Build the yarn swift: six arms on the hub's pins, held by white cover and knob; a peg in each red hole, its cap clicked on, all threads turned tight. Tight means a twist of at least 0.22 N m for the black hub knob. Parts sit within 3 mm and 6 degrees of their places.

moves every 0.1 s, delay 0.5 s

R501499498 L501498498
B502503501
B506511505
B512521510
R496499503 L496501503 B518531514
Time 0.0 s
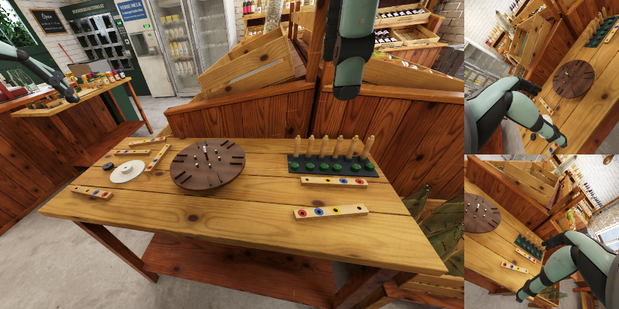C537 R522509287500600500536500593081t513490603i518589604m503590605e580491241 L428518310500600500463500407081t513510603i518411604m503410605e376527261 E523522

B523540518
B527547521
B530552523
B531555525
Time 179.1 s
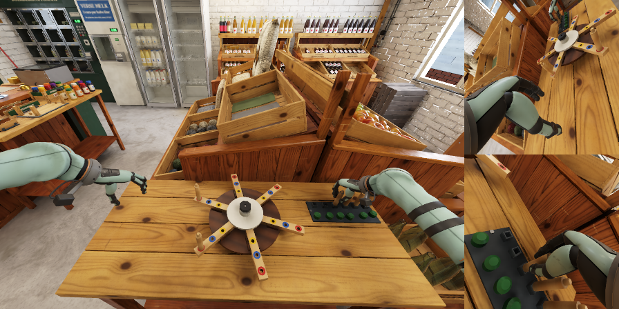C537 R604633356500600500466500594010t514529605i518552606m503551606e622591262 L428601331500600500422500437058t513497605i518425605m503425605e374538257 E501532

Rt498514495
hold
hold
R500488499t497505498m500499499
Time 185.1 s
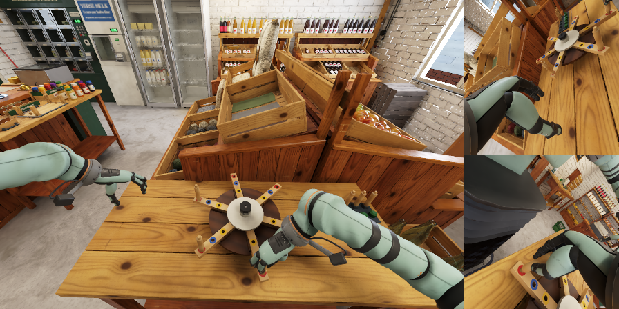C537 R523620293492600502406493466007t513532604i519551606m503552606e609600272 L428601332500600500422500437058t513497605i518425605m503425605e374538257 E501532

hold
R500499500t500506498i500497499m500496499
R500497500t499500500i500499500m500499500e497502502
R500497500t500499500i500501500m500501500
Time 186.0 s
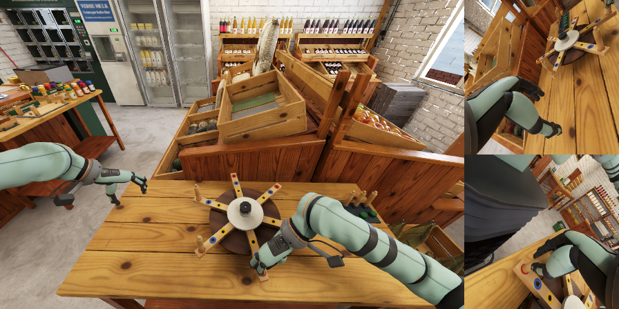C537 R523621293492600502406493466008t513531604i519552606m503553607e609601271 L428601332500600500422500437058t513497605i518425605m503425605e374538257 E501532

R501487499m500507499
R502475500500501500500t500493501i499504500m500503500
R506462503499506500500
R513457508499512500500t500498500e514471509
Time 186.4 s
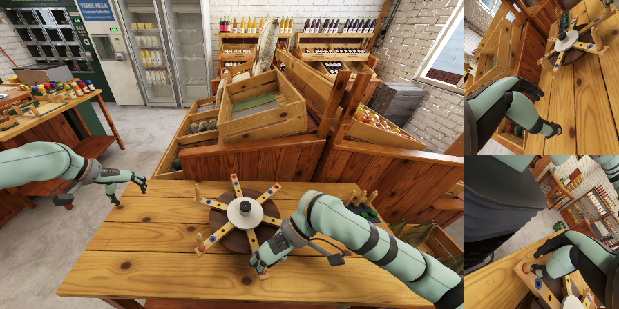C537 R523620294492600502406493466016t513528604i519556606m503557607e609600271 L428600331500600500422500437058t513497605i518425605m503425605e374538257 E501532

R530472518498518499500t500499500e523478490
R545492528498524499500e529487472
R552503533498526500500e528492466
R553506533498527499500e523493468
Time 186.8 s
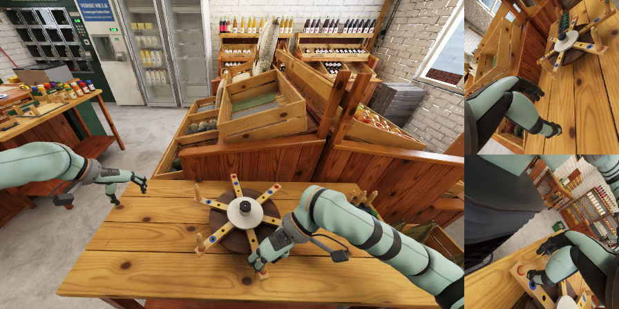C537 R524613294492600502405493468034t513517604i518563605m503563605e611593276 L428600331500600500422500437058t513497605i518425605m503425605e374538257 E501532

R553506534499527498500
R552506534499527498500
R552507534499527499500
R552507534499527499500e507497486
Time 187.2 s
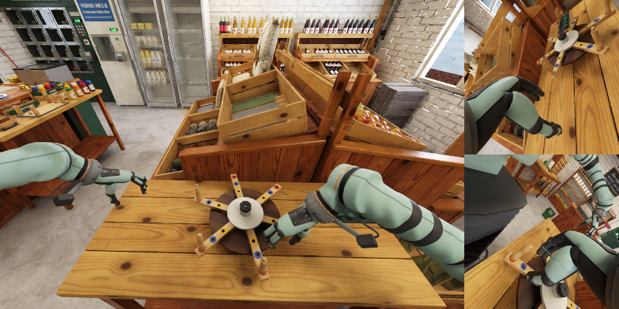C537 R538604304494600501400494498035t512515604i518563605m503563605e622586267 L428601332500600500422500437058t513497605i518425605m503425605e374538257 E501532

R552507534499528498500e504498491
R553506534499528498500e503497495
R553506533500527498500e501498499
R552507533500527497500e499500504
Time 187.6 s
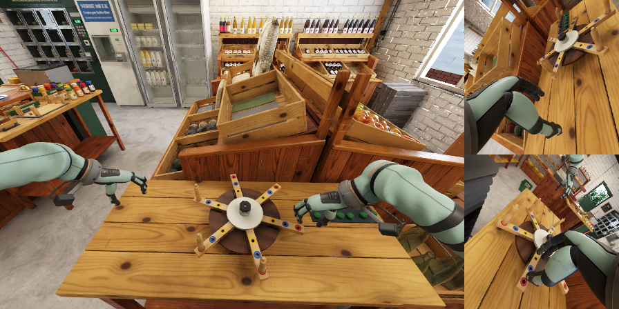C537 R560607319495600500407495537035t512515604i518563605m503563605e629583256 L428601332500600500422500437058t513497605i518425605m503425605e374538257 E501532

R552506534500528497500
R551507533500527498500
R548508531500525498500
R542511526500523498500
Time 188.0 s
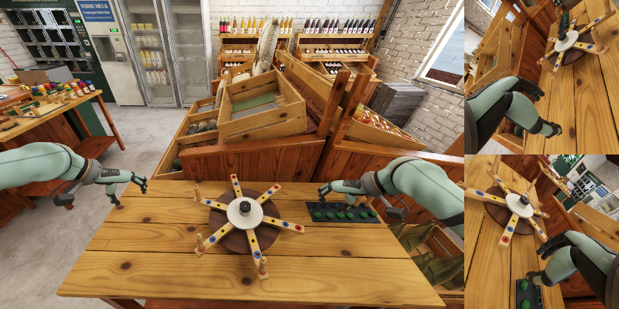C537 R583609334496600500430497571035t512515605i518563605m503563605e630581254 L428601332500600500422500437058t513497605i518425605m503425605e374538257 E501532

R527514516500516498500
R513515507500509498500
R505509502501504498500
R501503499501502499500
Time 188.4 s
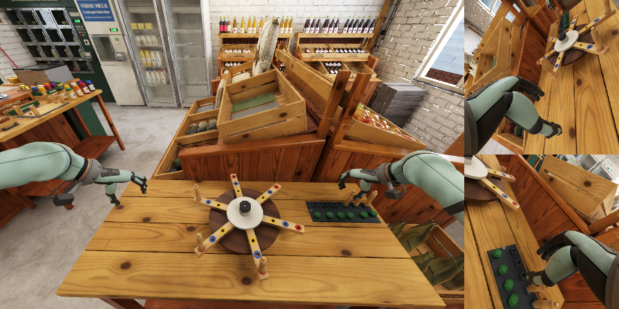C537 R605612349498600500463499593035t512515605i518563605m503563605e629581259 L428600331500600500422500437058t513497605i518425605m503425605e374538257 E501532

hold
hold
R499509499t500503500i500497500m500497500
R499519498t500505500i500495500m500495500
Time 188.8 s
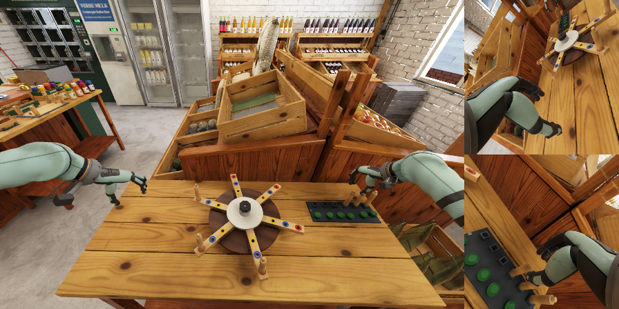C537 R615618356500600500483500599035t512515605i518563605m503563605e627583261 L428600331500600500422500437058t513497605i518425605m503425605e374538256 E501532

R499524498t500505500i500495500m500495500
R499525499t501506499i500496499m500498499
R500520499t500501500i500498500m500498500
R500513498t500506499i500496499m500497499
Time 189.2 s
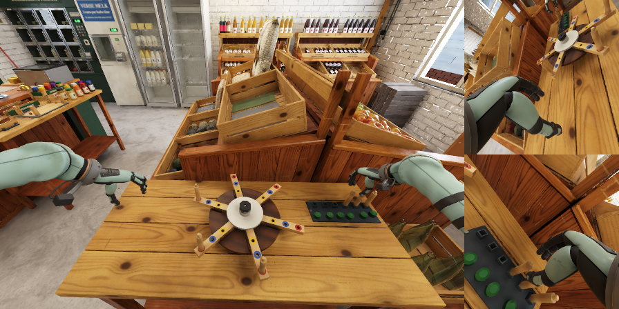C537 R615619356500600500484500599035t512515605i518563605m503563605e626584261 L428600331500600500422500437058t513497605i518425605m503425605e374538257 E501532

R500505498t501512497i500492498m500495499
Rt500499500i500501500m500500501
Rm500502501
hold
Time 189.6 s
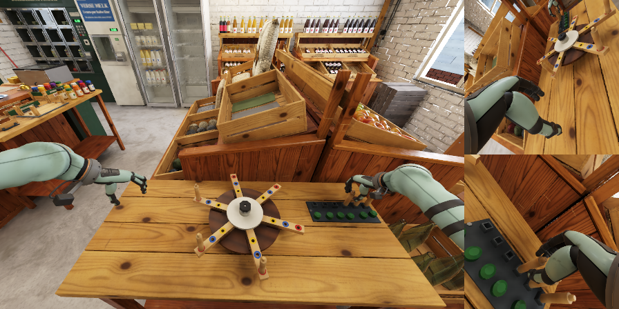C537 R614630356500600500484500599024t513521604i518558605m504558605e624589260 L428600331500600500422500437058t513497605i518425605m503425605e374538257 E501532

hold
hold
R499498500
hold
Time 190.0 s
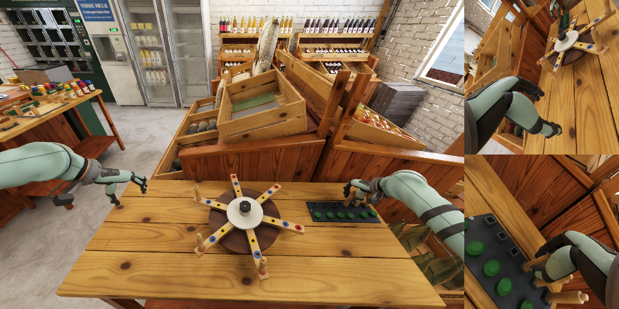C537 R615633356500600500484500599019t513524604i518556605m503557605e624589260 L428600331500600500422500437058t513497605i518425605m503425605e374538257 E501532

hold
hold
Rt501509501i500494500m500493500
hold
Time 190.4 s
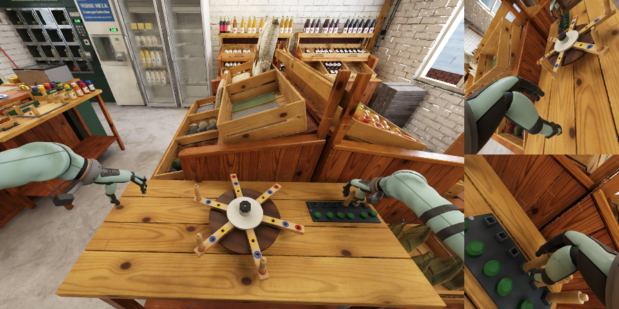C537 R614633356500600500484500599024t513521604i518558605m503558606e624589260 L428600331500600500422500437058t513497605i518425605m503425605e374538257 E501532

Rt501510500m500493500
Ri500495500m500496499
Rt500506499i500495500m500496499
Rt500508498i500494500m500494498
Rt500512497i500494500m500492498
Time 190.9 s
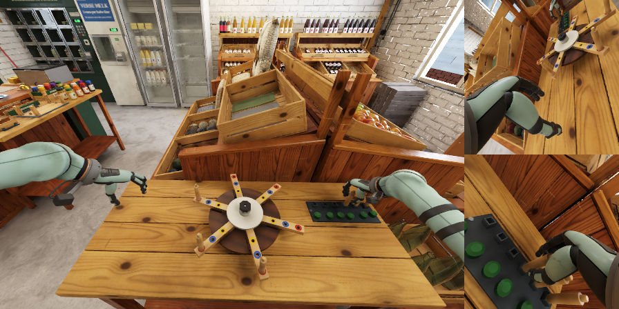C537 R614633356500600500484500599019t513524605i518555605m503555606e624589260 L428600331500600500422500437058t513497605i518425605m503425605e374538257 E501532

Rt500513496i500493499m500491497
Rt499514496i499492498m501491497
Ri499494498m501491496
hold
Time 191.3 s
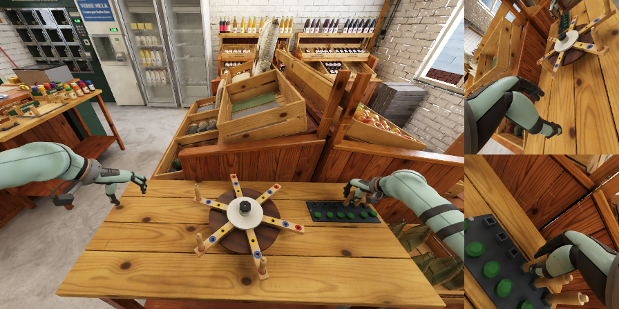C537 R614633356500600500484500599009t514529605i518551606m503550606e624589260 L428601331500600500422500437058t513497605i518425605m503425605e374538257 E501532

hold
R500487498
R498474499
R490462501
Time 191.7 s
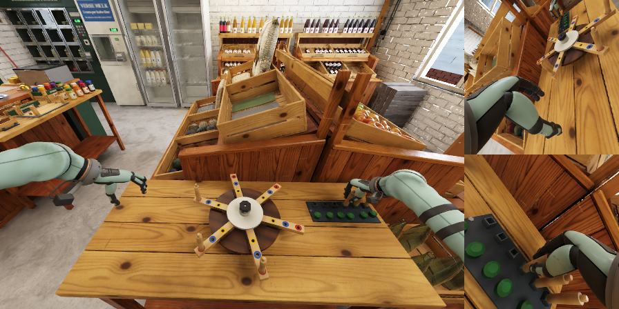C537 R614633356500600500484500599007t514529605i518549607m503549606e624589260 L428601331500600500422500437058t513497605i518425605m503425605e374538257 E501532

R479458504
R462469508
R446485512e485504524
R440493513e479509528
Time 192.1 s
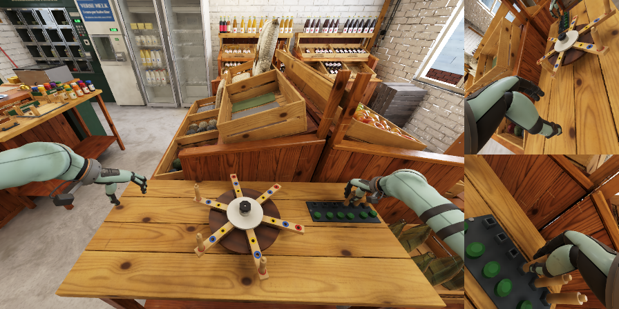C537 R614627356500600500484500599007t514530606i518550606m503549606e625587260 L428600331500600500422500437058t513497605i518425605m503425605e374538256 E501532

R439494513e476508529
R440494513
R440494512500499501500
R440495512
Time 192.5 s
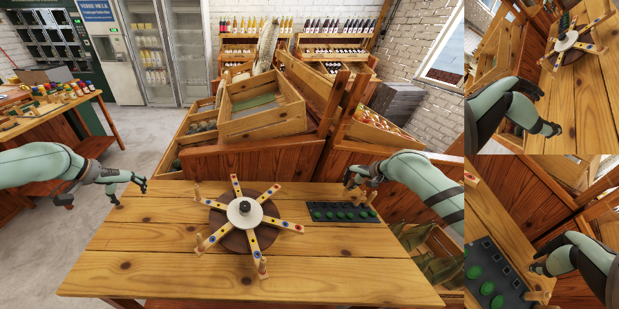C537 R602616359500600500484500599007t514530606i518550606m503549606e623584267 L428600332500600500422500437058t513497605i518425605m503425605e374538257 E501532

R440495513
R440495513
R440494513
R440494512
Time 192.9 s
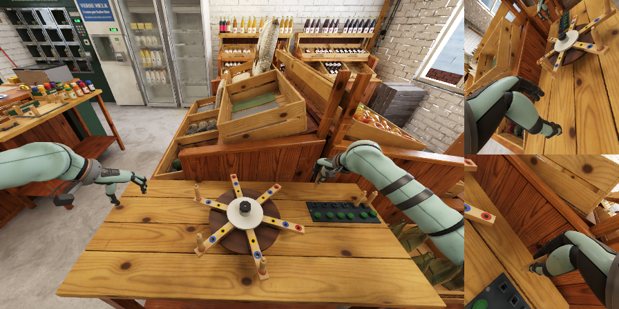C537 R572614365500600500483500599007t514530606i518550606m503549606e612586280 L428601331500600500422500437058t513497605i518425605m503425605e374538256 E501532

R440495512
R441495512
R442495512
R445497512
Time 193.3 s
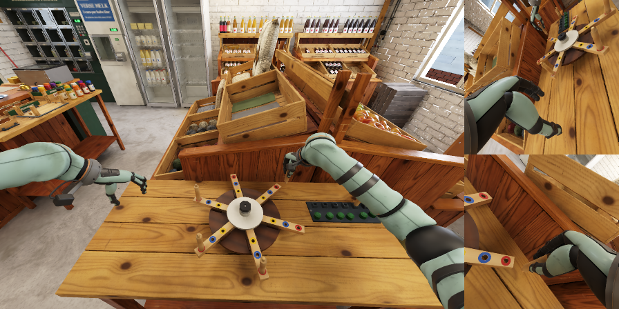C537 R548612370500600499483500599007t514530606i518550606m503549606e595586293 L428601331500600500422500437058t513497605i518425605m503425605e374538256 E501532

R453501510
R470507506
R487511502
R498507500
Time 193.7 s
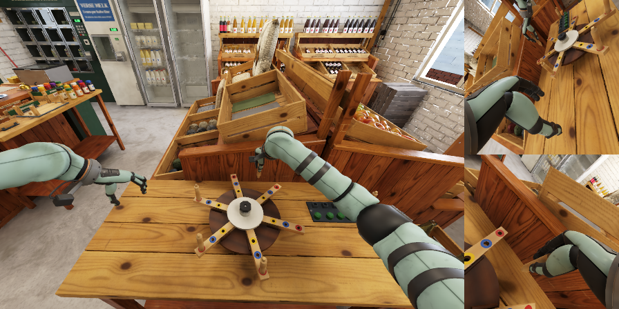C537 R522611376500600499483501599007t514530606i518550606m503549606e573582301 L428601331500600500422500437058t513497605i518425605m503425605e374538256 E501532

R502502499
hold
hold
hold
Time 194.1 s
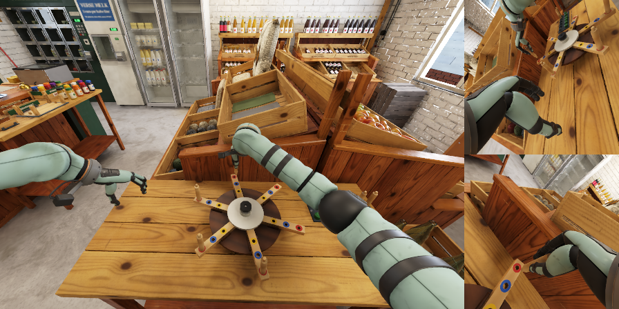C537 R504614380500600500483500599007t514530606i518550606m503549606e559579303 L428601331500600500422500437058t513497605i518425605m503425605e375538256 E501532

hold
R502498498
R503498498
hold
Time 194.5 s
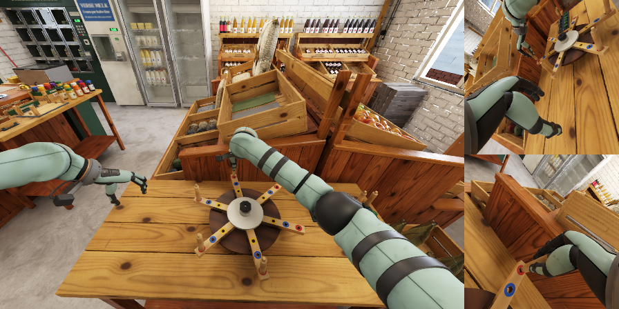C537 R504615380500600500483500599007t514530606i518550606m503549606e559579303 L428601331500600500422500437058t513497605i518425605m503425605e374538256 E501532

hold
hold
R500500499
R500502500
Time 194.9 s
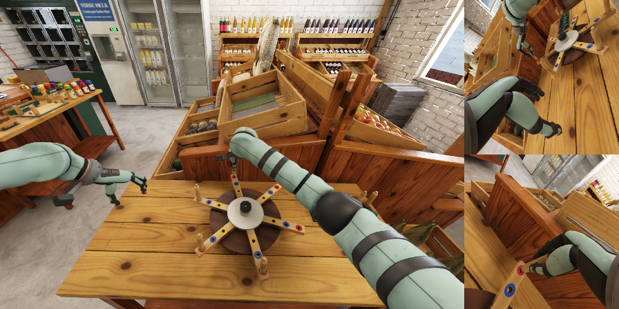C537 R504614380500600500483500599007t514530606i518550606m503549606e559580303 L428601331500600500422500437058t513497605i518425605m503425605e374538256 E501532

hold
R501501498
R501502498
R501503499
R501503499
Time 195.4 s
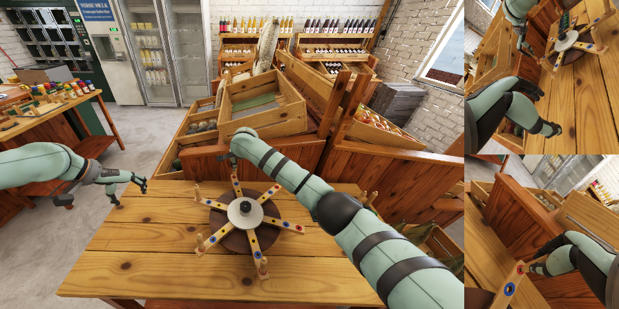C537 R504615381500600500483500599007t514530606i518550606m503549606e559580303 L428601331500600500422500437058t513497605i518425605m503425605e374538256 E501532

R501502499
R501501499
hold
hold
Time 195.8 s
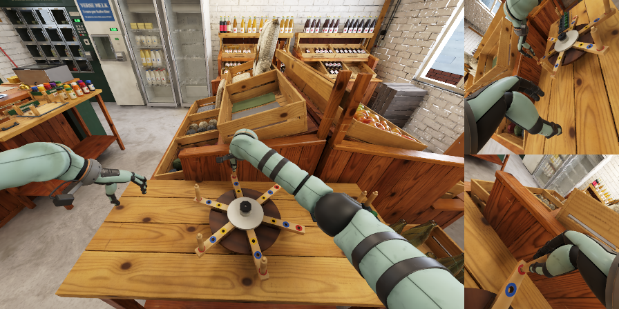C537 R504617381500600500483500599007t514530606i518550606m503549606e559580303 L428601331500600500422500437058t513497605i518425605m503425605e374538256 E501532

R501503500
R501506500
R501507499
R501508499
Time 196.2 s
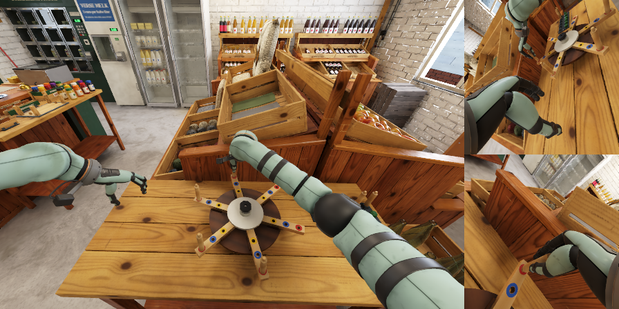C537 R504618381500600500483500599007t514530606i518550606m503549606e558580303 L428601331500600500422500437058t513497605i518425605m503425605e374538256 E501532

R501507499
R501505499
hold
hold
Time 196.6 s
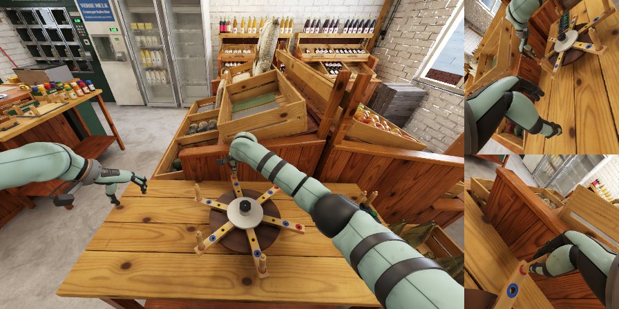C537 R504620381500600500483500599007t514530606i518550606m503549606e558581303 L428601331500600500422500437058t513497605i518425605m503425605e374538257 E501532

R501499498t498502499i500500499m500500499
R501497497t499501500i500500499m500500499
R501496497t500499500i500501500m501500500
R501496498t500499500m501500500
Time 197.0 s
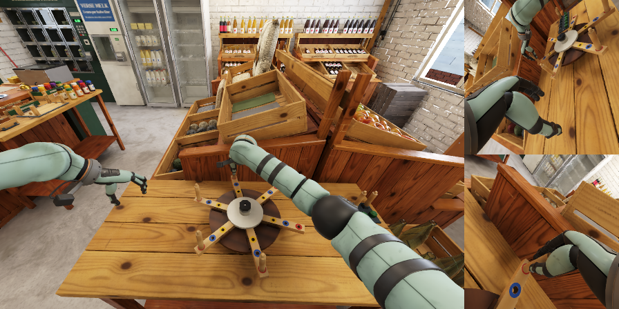C537 R504622381500600500483500599007t514530606i518550606m503549606e557582303 L428601331500600500422500437058t513497605i518425605m503425605e374538257 E501532

R501496498t500498499i500501500m500501500
R501495498t500498500i500502500m499502500
R501496498t500495500i500505500m499506500
R501495498t499491499i500509499m500510499
R501487498t499489499i500511499m501512499
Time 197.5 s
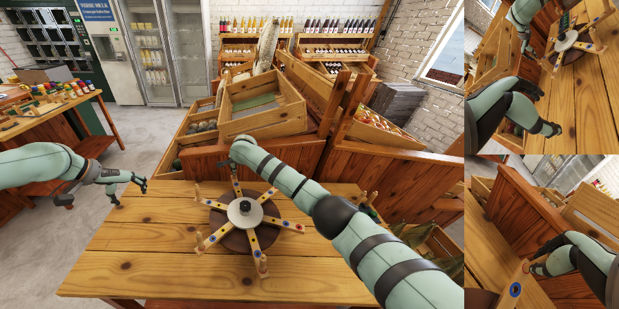C537 R504621381500600500483500599011t514528606i518552606m503551606e558582302 L428601331500600500422500437058t513497605i518425605m503425605e374538256 E501532

R502475498t499492499i500508499m501508500
R508462497500501499500
R517456495
R535471491500501500500
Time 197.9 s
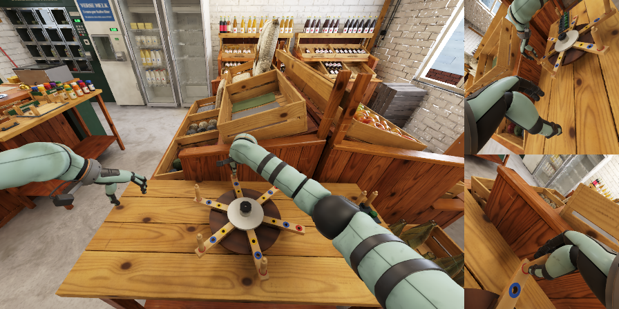C537 R504620381500600500483500599017t514524606i518554606m503554606e558582302 L428601331500600500422500437058t513497605i518425605m503425605e374538256 E501532

R553492488500502500500e546509493
R562502486500503500500i500499500m500499500
R563505486499503500500
R562505486499502500500
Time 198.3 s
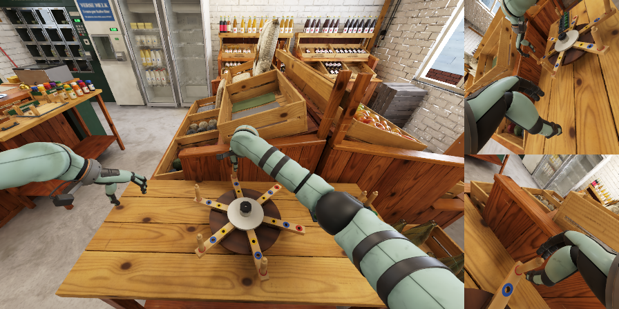C537 R506608380500600500484500599035t513516605i518564605m504564605e562577304 L428601331500600500422500437058t513497605i518425605m503425605e375538256 E501532

R561505486500502500500
R561506485500503500500
R562506485499503500500
R562505486499503500500
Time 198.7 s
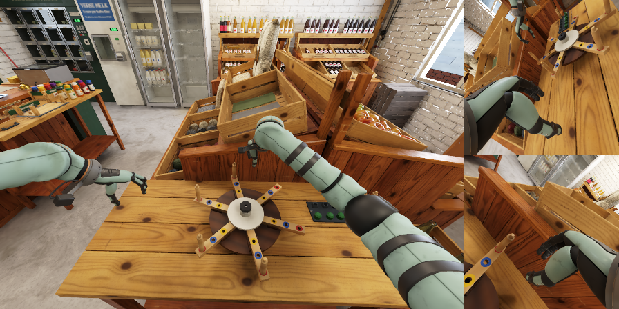C537 R528604375500600501487499599036t513515604i518563605m504563606e583582299 L428601331500600500422500437058t513497605i518425605m503425605e374538256 E501532

R561505487
R560505486500502500500
R560504486500503500500
R560504486499503499500
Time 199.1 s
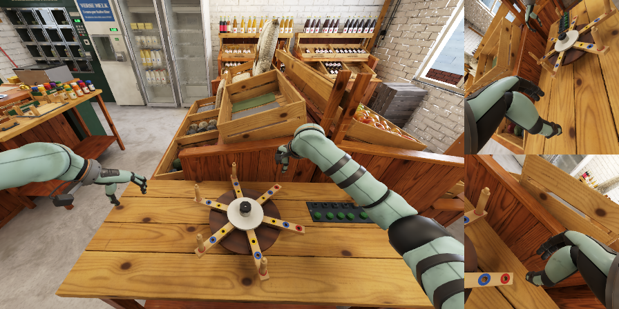C537 R554607370500600501491499600035t513515604i518563605m504563605e602586288 L428601331500600500422501437058t513497605i518425605m503425605e374538256 E501532

R560504486500503499500
R560504486500502500500
R559505487500502500500
R554508488500503500500
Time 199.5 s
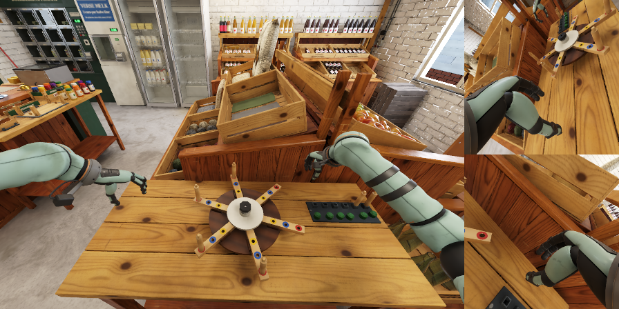C537 R584610364499600501495499600035t513515604i518563605m504563605e617585275 L428601331500600500422500437058t513497605i518425605m503425605e374538256 E501532

R546510489
R530512492500501499500e501506493
R513512496500501499500
R503508499
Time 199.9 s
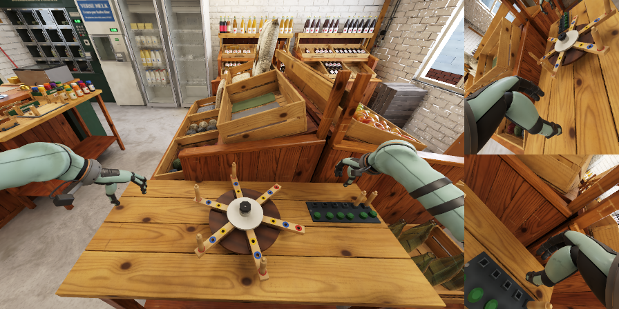C537 R607612359500600500497500600035t513515604i518563605m504563605e626582264 L428601331500600500422500437058t513497605i518425605m503425605e374538257 E501532

hold
R499498499
hold
hold
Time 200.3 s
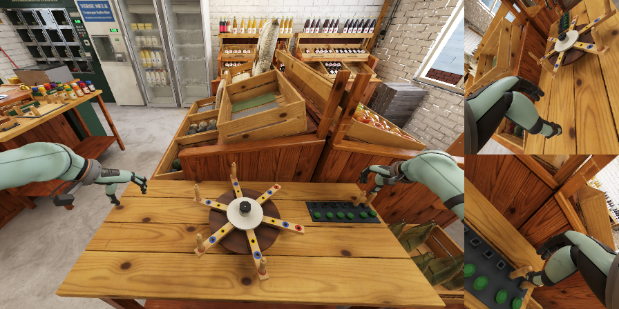C537 R624617355500600500500500600035t513515604i518563605m504563605e627584259 L428601332500600500422500437058t513497605i518425605m503425605e374538257 E501532

hold
hold
R498498499
hold
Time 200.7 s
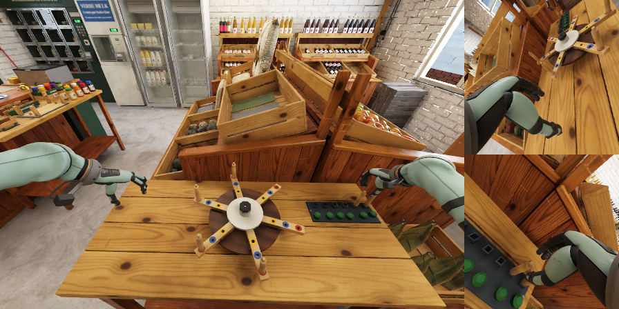C537 R625619355500600500500500600035t513515604i518563605m504563605e627584259 L428601332500600500422500437058t513497605i518425605m503425605e374538257 E501532

hold
R500499499
hold
R500504499t500505500i500496500m500495500
R500514500
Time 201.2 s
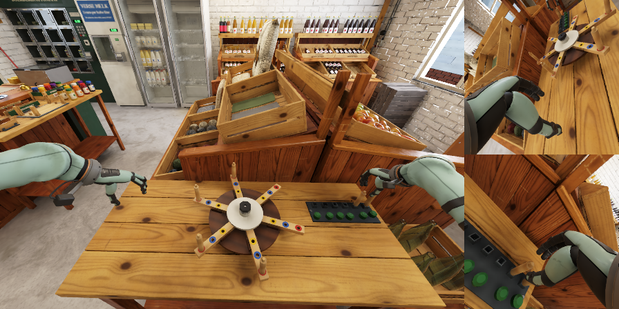C537 R624619355500600500500500600035t513515604i518563605m504563605e627584259 L428601332500600500422500437058t513497605i518425605m503425605e374538257 E501532

R500522500t500505500i500496500
R500525499t500504500
R500522499t501511498i499493499m500496499
R500516499t500502500i499499500m500499500
R499509499t500499500
Rm500502500
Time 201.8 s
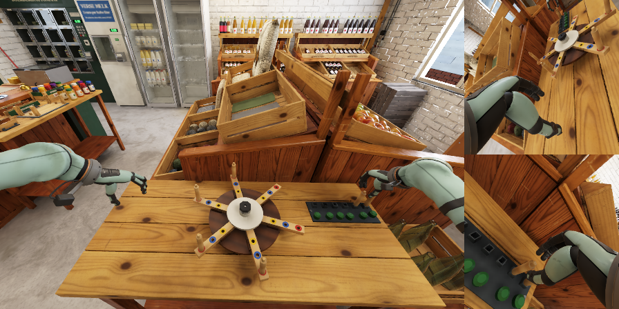C537 R624625356500600500500500600027t513519605i518559605m504558605e626587259 L428601332500600500422500437058t513497605i518425605m503425605e374538257 E501532

Rm500501500
hold
Rt500499500
Rt501509500i501494500m500493500
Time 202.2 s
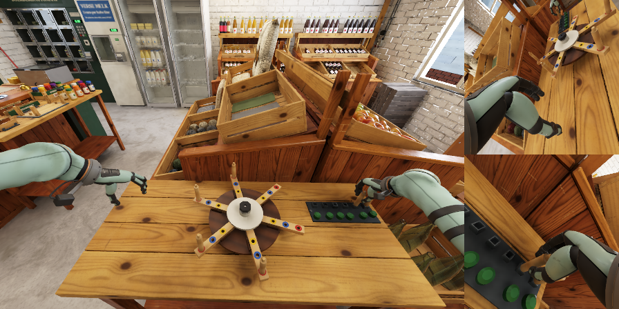C537 R624633356500600500500500600020t513524604i517556605m504556605e624590259 L428601332500600500422500437058t513497605i518425605m503425605e374538257 E501532

hold
Rt501509500m500493500
Rt500505500i500495500m500496500
Rt500506500i499494500m500496500
Rt500510498m500495499
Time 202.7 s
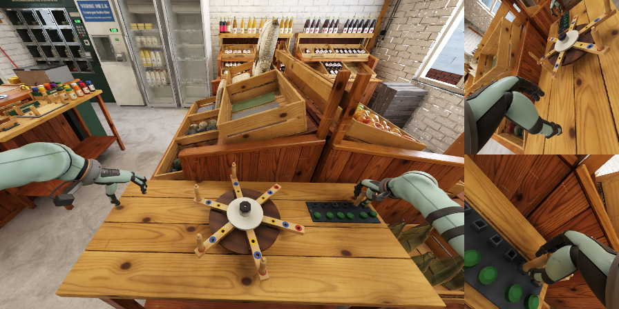C537 R624633356500600500500500600021t513522604i517557605m504556605e624590259 L428601332500600500422500437058t513497605i518425605m503425605e374538257 E501532

Rt500513497i499494499m500493498
Rt500515495i499491498m500493497
Rt499514495i499490497m500492496
hold
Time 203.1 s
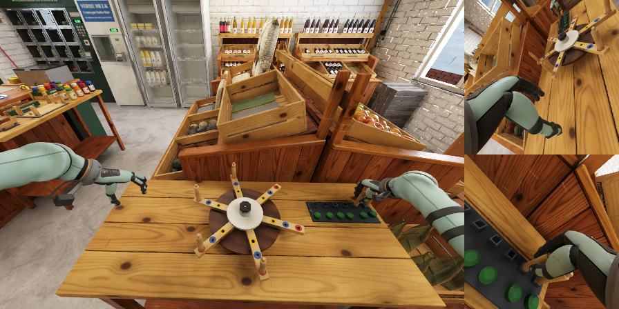C537 R624633356500600500500500600010t514528605i518552606m503551606e624590259 L428601332500600500422500437058t513497605i518425605m503425605e374538257 E501532

hold
hold
R500488499
R499476499
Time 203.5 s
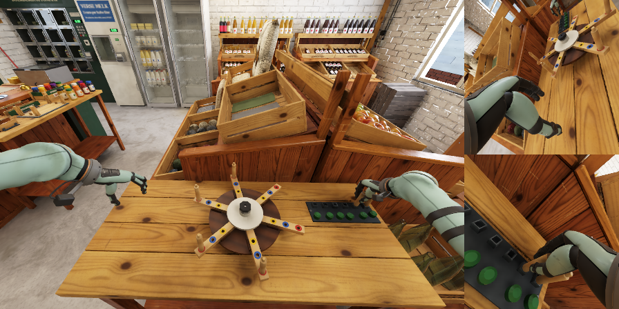C537 R624633356500600500500500600008t513530605i517550607m503549606e624590259 L428601332500600500422500437058t513497605i518425605m503425605e374538257 E501532

R492463500
R483457501
R465468504
R449483507
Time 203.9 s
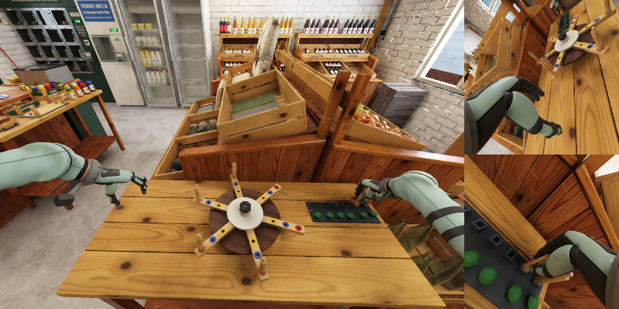C537 R624631356500600500501500600008t513529605i517550606m502549606e624590259 L428601332500600500422500437058t513497605i518425605m503425605e374538257 E501532

R442491508
R441493508
R441493508
R442493507
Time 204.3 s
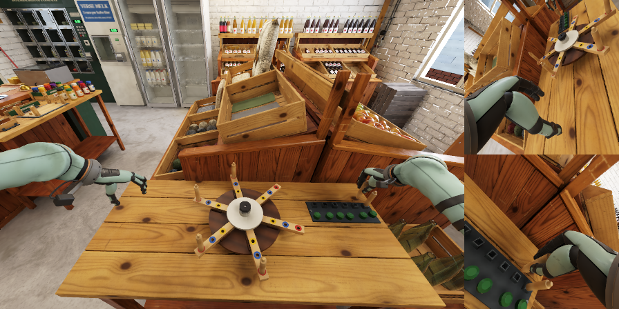C537 R613616358500600500501500600008t513529605i517550606m502549606e626584262 L428601332500600500422500437058t513497605i518425605m503425605e374538257 E501532

R442493507e473509528
R441493507
R442494508
R443494508
